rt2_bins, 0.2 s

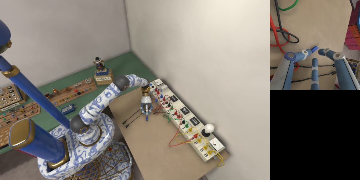R 512 5 51, -31 -57 -76, -94 6 34, 23, tips 0 -19 146, 17 9 146, -17 9 146. Base. Camera 235 -506 1052, 24 60 -76, 88 -47 -10

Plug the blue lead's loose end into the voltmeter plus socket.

0 138 142 134 113 135 108 213 128 128 128 128 128 128 128 128 128 128 128 128
